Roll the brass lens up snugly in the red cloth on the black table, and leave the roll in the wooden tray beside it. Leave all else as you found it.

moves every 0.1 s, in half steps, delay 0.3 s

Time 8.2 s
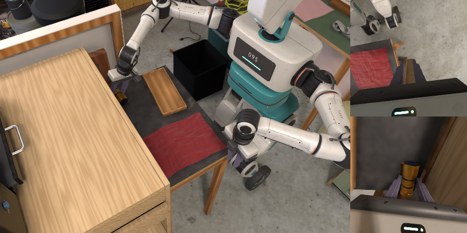C552 R431758477468595501424475440048e486682543 L555740377500600500549500413026e627679355

R507458497e503478502
R524440484e504474500
R544436471e504470490 L501500498
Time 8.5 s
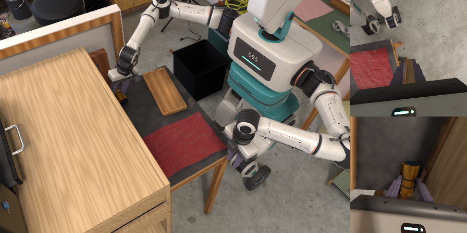C552 R431758478468595502424476440048e486680543 L555740377500600500549500413026e627679355

R565456455503502495500
R577482444505506491500
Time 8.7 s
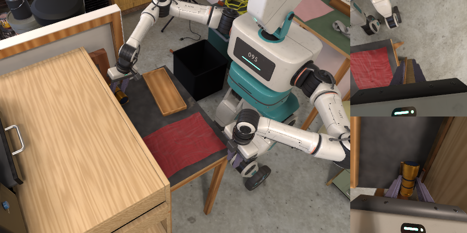C552 R432754477468595502424476440048e486679543 L555740377500600500549500413026e627679355

R583498438505506491500
R585500438504506493500
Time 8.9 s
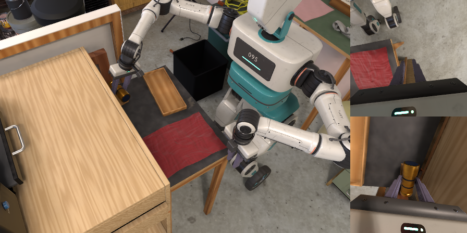C552 R438746473468595502424476440048e486675540 L555740377500600500549500413026e627679355

R585500438503504495500
R584500437503504495500
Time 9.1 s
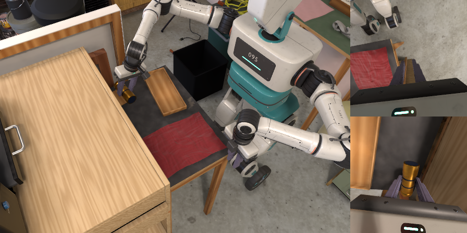C552 R447745467472596505421480442048e486674534 L555740377500600500549500413026e627679355

R584500437504504493500e508488430
R584498437504504493500e513488426
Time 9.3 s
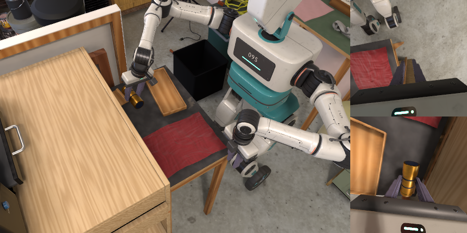C552 R457745459474596507420483443048e486673527 L555740377500600500549500413026e627679355

R584498437503504495500e516494425
R585500438503504495500e519498423
